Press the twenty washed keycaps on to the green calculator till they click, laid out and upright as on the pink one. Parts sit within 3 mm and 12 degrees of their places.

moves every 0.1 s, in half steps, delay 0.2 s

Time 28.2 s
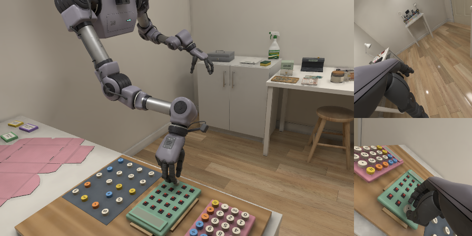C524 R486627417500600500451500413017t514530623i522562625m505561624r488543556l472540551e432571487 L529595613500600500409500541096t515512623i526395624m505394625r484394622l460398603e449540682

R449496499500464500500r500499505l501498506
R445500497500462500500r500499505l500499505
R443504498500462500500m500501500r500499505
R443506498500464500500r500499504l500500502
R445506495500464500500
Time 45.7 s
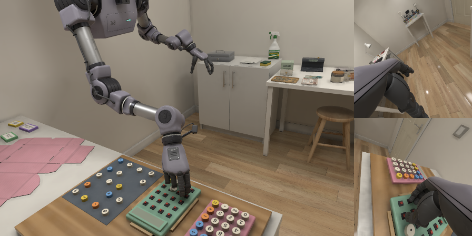C524 R493631407501600498513498401028t515525624i522567624m505569625r489540566l473538559e424572482 L528595613500600500409500541096t515512623i526395624m505394625r484394622l460398603e449540682

R497510505i500503501
R498504502
R498502500i500503501
R500496498i500503501
R500484498i500503501
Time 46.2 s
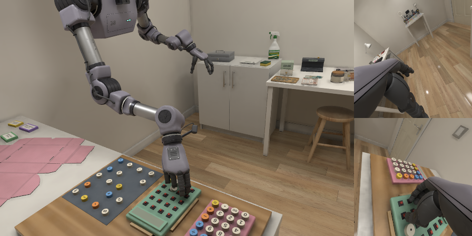C524 R492631407501600498513498401028t515525624i522568625m505569625r489540566l473538559e424572482 L528595613500600500409500541096t515512623i526395624m505394625r484394622l460398603e449540682

R500474500500502500500
R498480500500514500500i500499500
R496492503500528500500
R494496503500536500500
R490498503500538500500
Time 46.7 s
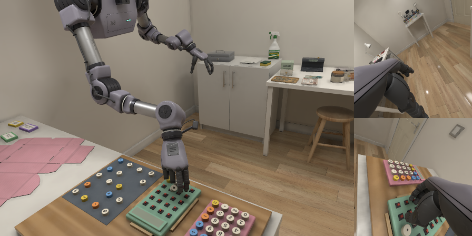C524 R492627407501600498503498400029t515525624i522569626m505569625r489540566l473538559e426571482 L528595613500600500409500541096t515512623i526395624m505394625r484394622l460398603e449540682

R490498503502538500500
R493498505502538500500
R491498505500536500500
R490500503500536502500
R490500503500536502500
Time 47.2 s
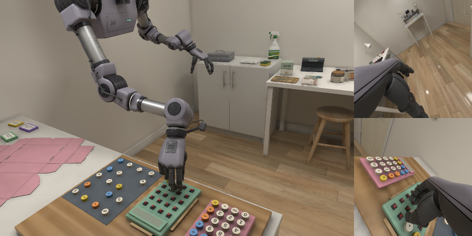C524 R490626408501600499468499405028t515525624i522569626m505569625r489540566l473538559e432569482 L528595613500600500409500541096t515512623i526395624m505394625r484394622l460398603e449540682

R492500503500536500500
R490502503502536500500
R488502504502536500500
R490500503500536500500
R491502505500538502500
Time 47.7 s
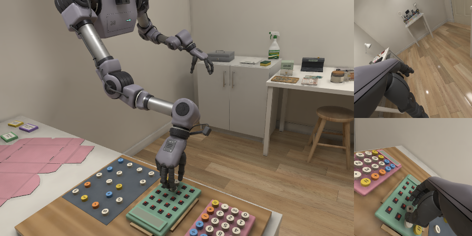C524 R487626409501600499438500422028t515525624i522569626m505569625r489540566l473538559e439566480 L528595613500600500409500541096t515512623i526395624m505394625r484394622l460398603e449540682

R494502503500536502500
R496500501502534500500
R496500501502520500500
R498500500500508500500
hold
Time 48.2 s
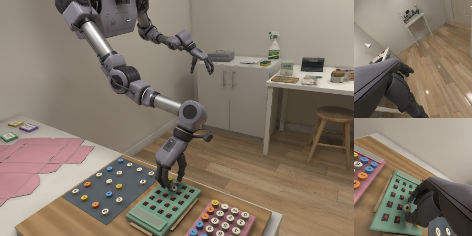C524 R485627410500600500417500444028t515525624i522569626m505569625r489540566l473538559e446560477 L528595613500600500409500541096t515512623i526395624m505394625r484394622l460398603e449540682

hold
R500492500
R500486500
R500490500
hold
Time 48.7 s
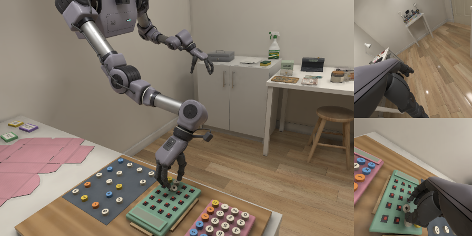C524 R485625410500600499417500444028t515525624i522569626m505569625r489540566l473538559e446561477 L528595613500600500409500541096t515512623i526395624m505394625r484394622l460398603e449540682

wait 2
Rt500496501i501505501m500496498
Rt500485502i502516502m500483486
Rt500473501i502525501m500477469
Rt501471498i503528497m500482459
Rt500478496m500493467
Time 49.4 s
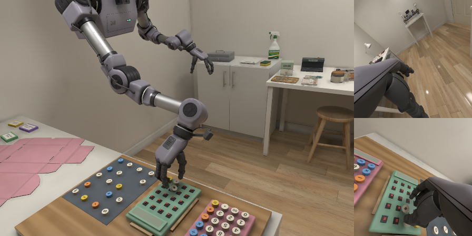C524 R485625410500600500417500444043t515510627i524586628m505551608r489540566l473538559e445561477 L528595613500600500409500541096t515512623i526395624m505394625r484394622l460398603e449540682

Ri501510498m500498485
Rm500500494
Rm500500497
hold
R498500500498502498500t500509501i499493501
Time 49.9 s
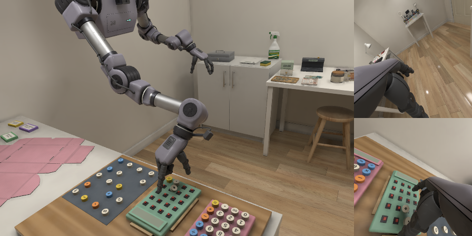C524 R485625410500600500417500444071t515488623i526605624m505543575r489540566l473538559e445561477 L528595613500600500409500541096t515512623i526395624m505394625r484394622l460398603e449540682

R498500502491506493500t500513501i499489501
R496500503486508490500t500514501i499488501
R497502505484510488500t500511500i499490500
R497502505484510488500t500511500i499490500
R499502504486510490500t500511500i499490500
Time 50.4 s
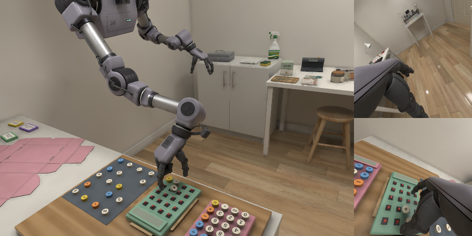C524 R485625410507599489414501449046t515505624i524589626m505543574r489540566l473538559e442564480 L528595613500600500409500541096t515512623i526395624m505394625r484394622l460398603e449540682

R498502502486510490500t500511500i499489500
R498500502484510488500t500511500i499489500
R496500503484508488500t500509500i499489500
R497502505486510490500t500507500i500495500
R498502502486510490500t500501500i500495500
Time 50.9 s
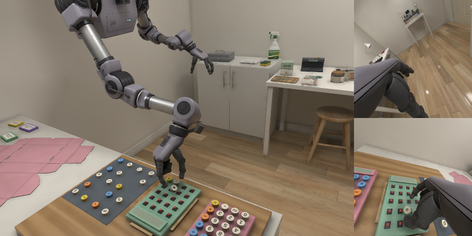C524 R484625410515596476410503456023t515520624i523573626m505543574r489540566l473538559e437568484 L528595613500600500409500541096t515512623i526395624m505394625r484394622l460398603e449540682

R498502502484510488500t500502500
R497502505484510488500i500495499
R497502505486508490500t501510498i499489497m500500498r500500498l500500499
R498502502486508490500t500501500i500501500m500501500r500500501l500500501
R498502502484510488500i500504501m500500501l500500501
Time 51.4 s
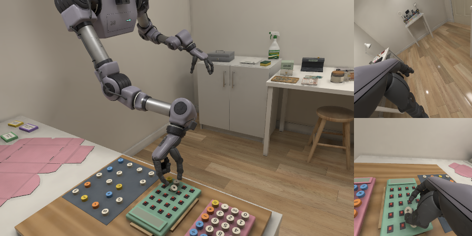C524 R484625411522590462407507464013t515526624i522564624m505543574r489540565l473538559e434570487 L528595613500600500409500541096t515512623i526395624m505394625r484394622l460398603e449540682

R499504504489508491500m500500501
R500506502495504497500
R500508500
R500508500
R500508500
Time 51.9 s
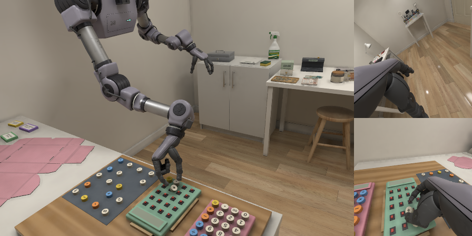C524 R484626411525585454406510468016t515525624i522568625m505544574r489540566l473538560e433571489 L528595613500600500409500541096t515512623i526395624m505394625r484394622l460398603e449540682

R500506500
R500504500
R500504500
hold
hold
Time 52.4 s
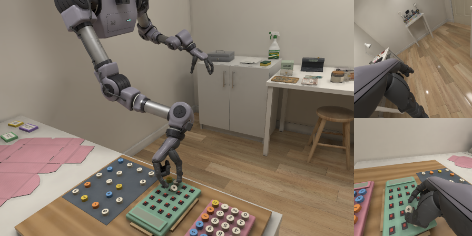C524 R484628411525585454406510468016t515525624i522568625m505544574r489540566l473538560e433571489 L528595613500600500409500541096t515512623i526395624m505394625r484394622l460398603e449540682

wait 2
R502502500498500498500
R504506497
R502508500
R500508500
R500508500
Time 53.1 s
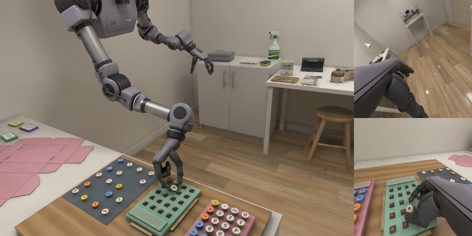C524 R484629411525585453406510468016t515525624i522568625m505544574r489540566l473538560e433571489 L528595613500600500409500541096t515512623i526395624m505394625r484394622l460398603e449540682

R500508500
R500508500
R500508500
R500508500
R500508500
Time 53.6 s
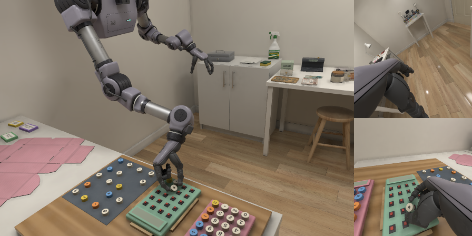C524 R484631411525585453406510468016t515525624i522568625m505544574r489540566l473538560e434570489 L528595613500600500409500541096t515512623i526395624m505394625r484394622l460398603e449540682

R498508500
R500506500
hold
hold
R498502500t500501500i500499500
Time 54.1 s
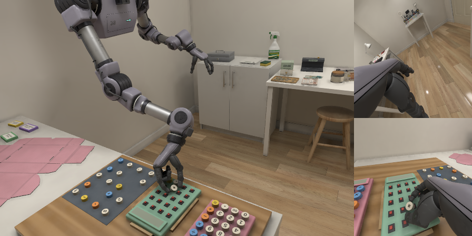C524 R484633410525585453406510468016t515525624i522568625m505544574r489540566l473538560e434570489 L528595613500600500409500541096t515512623i526395624m505394625r484394622l460398603e449540682

Rt500504500i500496500
R498502502i500496500
Rt500504500i500495500
R500500500t500503500i500495500
Rt500503500i500495500
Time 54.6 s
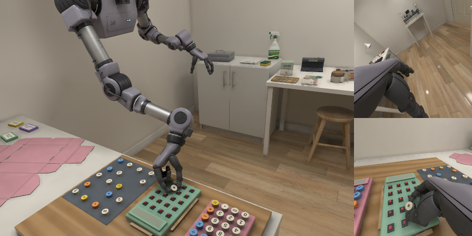C524 R484633411525585453406510468010t515529624i522564626m505544574r489540566l473538560e434570489 L528595613500600500409500541096t515512623i526395624m505394625r484394622l460398603e449540682

Rt500501499i500498499
R500498500t501506499i500495498m500500498r500500498l500500499
R500490500t501510497i499491496m500500497r500500497l500500497
R500482500502498502500t501511497i499490497m500500497r500500497
R500474498509490507500t501509498i500492498m500500497r500500497l500500498
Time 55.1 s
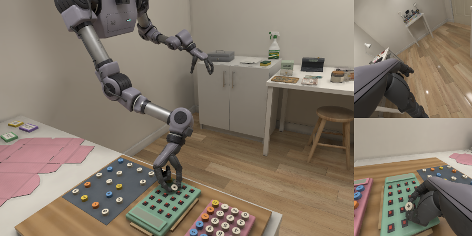C524 R484632411525585453406510468007t515530624i522561625m505544572r489540564l473538558e434571489 L528595613500600500409500541096t515512623i526395624m505394625r484394622l460398603e449540682

R499470496516482510500t501504499i500495499m500500497r500500497l500500498
R497474494520478513500m500500497r500500497l500500498
R493480495520478515500m500500497r500500497l500500498
R490486497520478515500m500500497r500501498l500501498
R484494498518478516500
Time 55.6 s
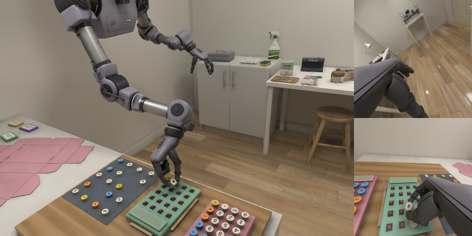C524 R483626410523592469411507455008t515530624i522562625m505544568r489541560l473538555e431571486 L528595613500600500409500541096t515512623i526395624m505394625r484394622l460398603e449540682

R478496499518478516500
R476496499519478518500
R474496500517478518500
R469496498515478518500
R468498500515478520500
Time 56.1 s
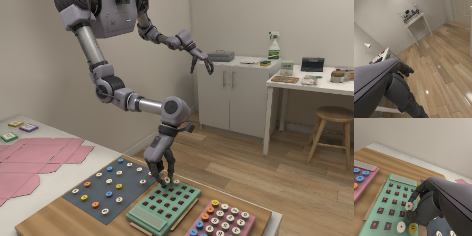C524 R477625411512599489421503438008t515530624i522561625m505544566r488541559l473539554e427571483 L528595613500600500409500541096t515512623i526395624m505394625r484394622l460398603e449540682

R468498500515478520500
R466500501513478520500
R462502501513478520500
R462502503511478523500
R464502503511478523500
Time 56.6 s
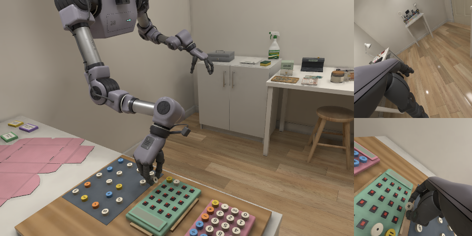C524 R467624412494600503436499423008t515530624i522561625m505544566r488541559l473539554e422572481 L528595613500600500409500541096t515512623i526395624m505394625r484394622l460398603e449540682

R466504505509478523500
R464504503509478523500
R466506505507478523500
R468504504505478524500
R473506506505478524500
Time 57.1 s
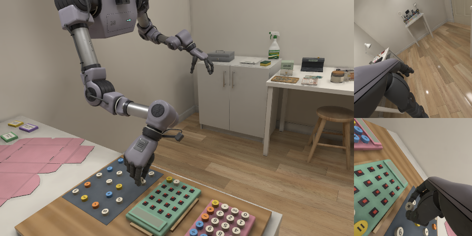C524 R456625413471595508454494411008t515530624i522561625m505544566r488541559l473539554e417573482 L528595613500600500409500541096t515512623i526395624m505394625r484394622l460398603e449540682

R474510504505478524500
R478510503503478524500
R482510502503478524500
R486512504501478524500
R490512503499478524500
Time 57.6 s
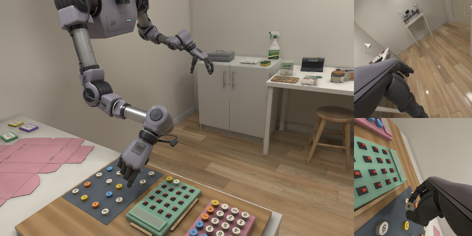C524 R449627414449586504476490403008t515530624i522561625m505544566r488541559l473539554e415574485 L528595613500600500409500541096t515512623i526395624m505394625r484394622l460398603e449540682

R495514505499478524500
R501514504499478524500
R503512504497478523500
R505514503497478523500
R503518504495478525500
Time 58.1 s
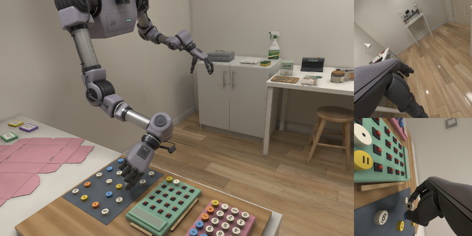C524 R447630414431572491499487401008t515530624i522561625m505544566r488541559l473539554e417575489 L528595613500600500409500541096t515512623i526395624m505394625r484394622l460398603e449540682

R502520502493478525500
R503520504493476523500
R501518504495478521500
R501512504496488513500
hold
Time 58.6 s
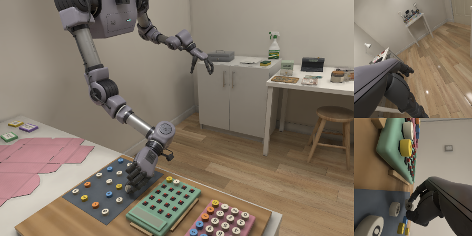C524 R448634415421554473523484404008t515530624i522561625m505544566r488541559l473539554e419575492 L528595613500600500409500541096t515512623i526395624m505394625r484394622l460398603e449540682

hold
hold
hold
R500502498500500502500
R500504498499500504500
R500506500497500506500
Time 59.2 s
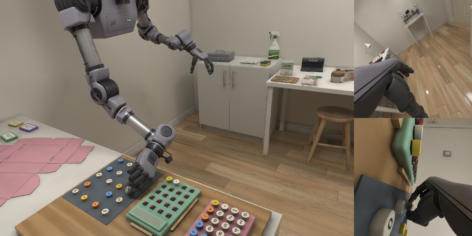C524 R448635415420552471525484404008t515530624i522561625m505544566r488541559l473539554e420575492 L528595613500600500409500541096t515512623i526395624m505394625r484394622l460398603e449540682

R500506502
R500504500498500502500
R500504500498500502500
R502502502
R505502503500500502500
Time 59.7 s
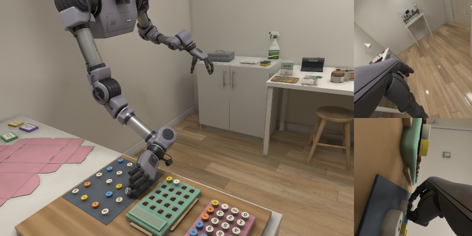C524 R447636415418549470525483405008t515530624i522561625m505544566r488541559l473539554e423575491 L528595613500600500409500541096t515512623i526395624m505394625r484394622l460398603e449540682

R506502503501500504500
R506502503
hold
hold
hold
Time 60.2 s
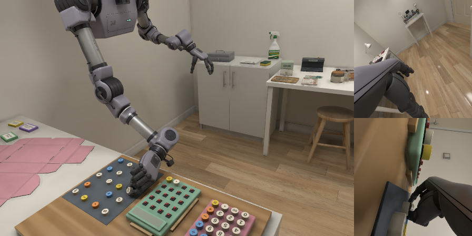C524 R449636415417547470525483405007t515530624i522562625m505544566r488541559l473539554e425574491 L528595613500600500409500541096t515512623i526395624m505394625r484394622l460398603e449540682

Rt502504500i500496499
Rt501501500i500499500
Rt500499500i500501500
hold
Rt500499500i500501500
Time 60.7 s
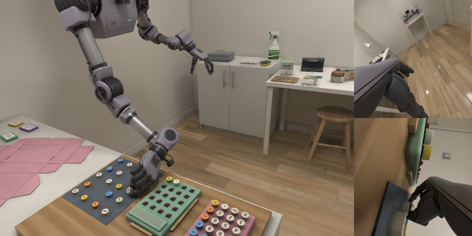C524 R449636415417547470525483405009t515529624i522563626m505544566r488541559l473539554e425574491 L528595613500600500409500541096t515512623i526395624m505394625r484394622l460398603e449540682

Rt500499500i500501500
Rt500497500i500503500
Rt500495500i501506500m500500503r500499502l500499502
Rm500500505r500499504l500499504
Rm500500506r500499505l500499504
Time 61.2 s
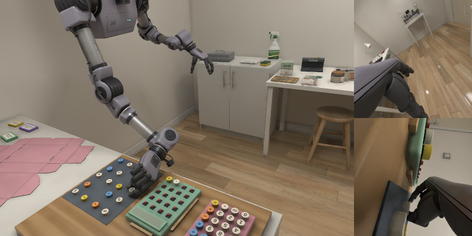C524 R449636415417547470525483405014t515526624i522566626m505544566r488541559l473539554e425574491 L528595613500600500409500541096t515512623i526395624m505394625r484394622l460398603e449540682

Rm500500505r500500504l500500503
Rr500500503l500500502
Rm500500502
hold
R500498500
hold
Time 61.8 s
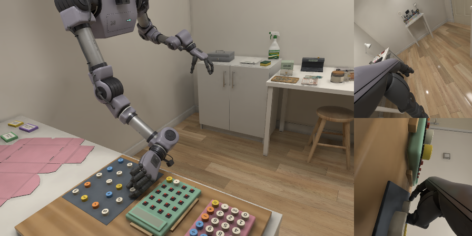C524 R449636415417547470525483405018t515523624i522569626m505543574r489540565l473538559e425574491 L528595613500600500409500541096t515512623i526395624m505394625r484394622l460398603e449540682

R500496500
R500486500
R500478500500500498500
R498478500504500485500
R498482500509500475500
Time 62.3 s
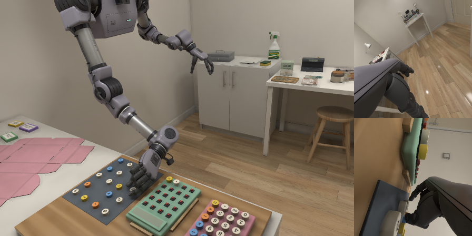C524 R449633415418548470525483405018t515523624i522569626m505543574r489540565l473538559e422575492 L528595613500600500409500541096t515512623i526395624m505394625r484394622l460398603e449540682

R496484499512500468500
R498486498512500466500
R496486501512500466500
R496486501513500466500
R496486499513500466500
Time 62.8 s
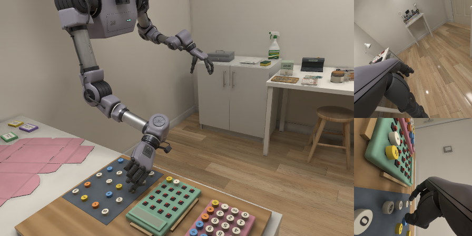C524 R449630415435572476521486403018t515523624i522569626m505543574r489540565l473538559e409577494 L528595613500600500409500541096t515512623i526395624m505394625r484394622l460398603e449540682

R496486499512500466500
R496486499512500468500
R496488499514500468500
R496492499513500466500
R496496499512500466500
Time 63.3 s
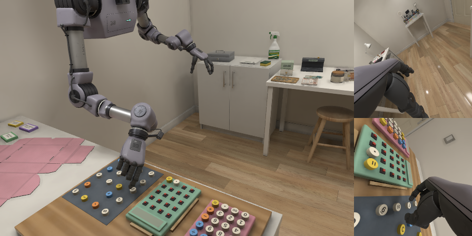C524 R449627416461591485518492402018t515523624i522569626m505543574r489540565l473538559e395576491 L528595613500600500409500541096t515512623i526395624m505394625r484394622l460398603e449540682

R496498499512500466500
R496500499513500466500
R494500499514500468500
R496500499512500468500
R498500498507500479500
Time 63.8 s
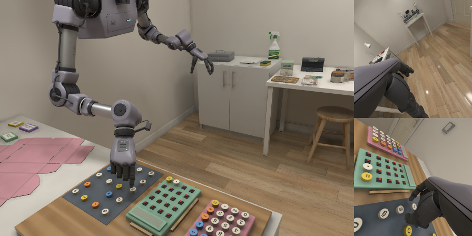C524 R449627416494600498516499401018t515523624i522569626m505543574r489540566l473538559e379572485 L528595613500600500409500541096t515512623i526395624m505394625r484394622l460398603e449540682

hold
hold
hold
Ri500501500
Rt500496501i501506501m500500504
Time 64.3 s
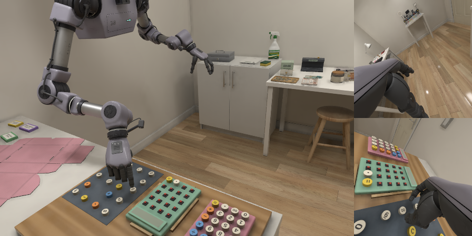C524 R449627416500600500516500401018t515523624i522569626m505543574r489540565l473538559e374569482 L528595613500600500409500541096t515512623i526395624m505394625r484394622l460398603e449540682

Rt500486502i502517502m500502521
Rt500475501i502524501m500522542
Rt501472498i503528497m500555543
Rt501479497m500553526
Rm500535507
Rt500495499m500516500
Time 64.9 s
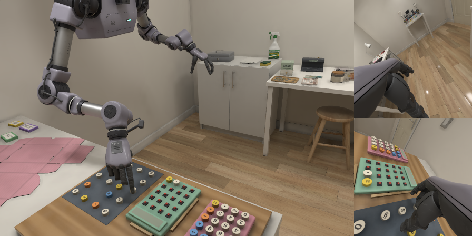C524 R449627416500600500516500401080t515495625i525600626m505581624r489540565l473538559e374569482 L528595613500600500409500541096t515512623i526395624m505394625r484394622l460398603e449540682

hold
R500500500500502500500t500501500i499494501m500498499
R500500502500514500500t500505501i499491501m500492499
R502500502500528500500t500508501i499489501m500489500
R504500501500536500500t500510501i499490500m500489500
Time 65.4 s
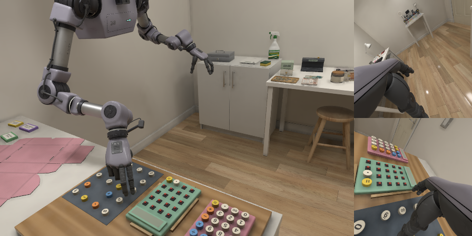C524 R449627416500600500514500401096t515489623i525601625m505602625r489540565l473538559e375570483 L528595613500600500409500541096t515512623i526395624m505394625r484394622l460398603e449540682

R502502502500536500500t500510500i499490500m500489500
R502504502500536500500t500510500i499490500m500490500
R502504500500536502500t500510500i499490500m500490500
R502504500500536502500t500511500i499490500m500490500
R502504502500536500500t500511500i499490500m500489500
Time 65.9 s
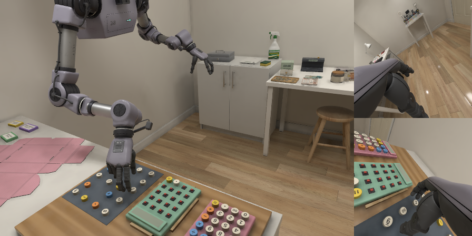C524 R449628416500600500482500402065t515504624i524584625m505585625r489540565l473538559e386574486 L528595613500600500409500541096t515512623i526395624m505394625r484394622l460398603e449540682

R502504502500536500500t499511500i499489500m500489500
R502506502500534502500t499510500i500495500m500496500
R502506500500536502500t500509500i500496500m500496500
R502506502500536500500t500502500i500497500
R502504502500536500500i500499500m500499500
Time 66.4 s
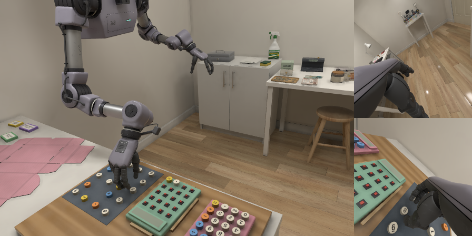C524 R450629416500600500447500415033t515522624i523570626m505571625r489540566l473538559e397575486 L528595613500600500409500541096t515512623i526395624m505394625r484394622l460398603e449540682

R502506502500534500500t500502500m500499500
R504506499500534500500t500504500i500499500m500499500
R502506500500536500500t501509498i500496499m500496499r500500498l500500498
R502504502500536502500t500501500i500499500m500499500r500500501l500500501
R502506502500536502500i500502500m500501500r500500501l500500501
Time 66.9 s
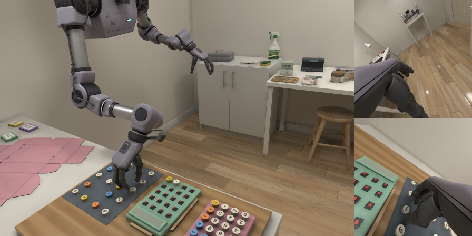C524 R450631417500600500422500438025t515527624i522567625m505568625r489540565l473538559e406575484 L528595613500600500409500541096t515512623i526395624m505394625r484394622l460398603e449540682

R502506500500536500500
R502504500500536500500
R502502500500534500500
R502502502500536500500
R502502502500536500500
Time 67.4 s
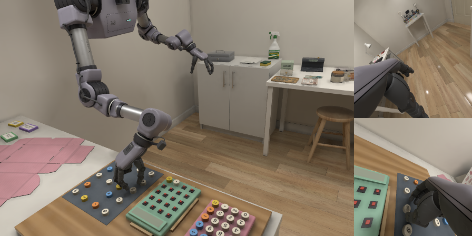C524 R451632417500600500406500467028t515526624i522569625m505568625r489540566l473538560e415573480 L528595613500600500409500541096t515512623i526395624m505394625r484394622l460398603e449540682

R502504500500532500500
R500512500502520500500
R500520500
R500520500
R500512500500500500500
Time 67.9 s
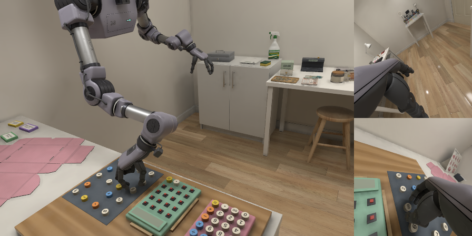C524 R451634417500600500401500489028t515526624i522569625m505568625r489540566l473538560e420571476 L528595613500600500409500541096t515512623i526395624m505394625r484394622l460398603e449540682

hold
hold
hold
R498502498t500504500i500497500m500497500
R495504497t500505500i500495500m500496500
Rt500505500m500496500
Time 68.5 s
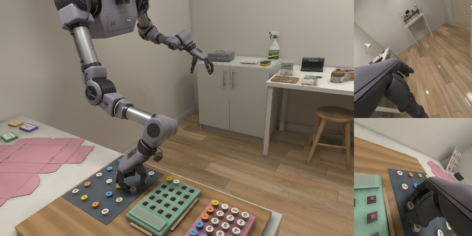C524 R451636417500600500401500489024t515528624i522567625m505567625r489540566l473538560e421570476 L528595613500600500409500541096t515512623i526395624m505394625r484394622l460398603e449540682

Rt500505500i500495500m500496500
Rt500504500i500495500m500496500
Rt500499500i500499500m500496500
Rt501504499i500498499m500500499
R500496500498498500500t501509497i500496498m500499499r500500497l500500498
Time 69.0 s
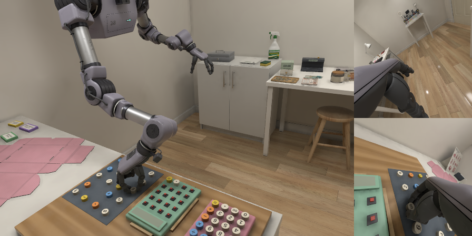C524 R451636417500600500401500489017t515530625i522563626m505561625r489540566l473538560e421570476 L528595613500600500409500541096t515512623i526395624m505394625r484394622l460398603e449540682

R500482500498490500500t501513496i500495498m500498499
R502472502500478500500m500497499r500500497l500500497
R510476499502468500500t502510497i499493498m500496498r500500497
R522484497500464500500l500500498
R534478497500462500500r500500497l500500498
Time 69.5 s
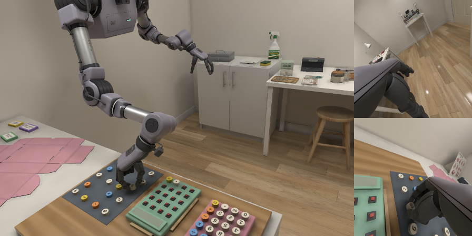C524 R452632416500600500403500475014t514534624i522563625m505562624r489540562l473538556e417572478 L528595613500600500409500541096t515512623i526395624m505394625r484394622l460398603e449540682

R540470499500462500500t501506499i500495499m500498500r500501497l500500498
R544478496500462500500l500501498
R542494496500462500500r500501498l500501498
R542500496500462500500r500501498l500501498
R542500496500462500500
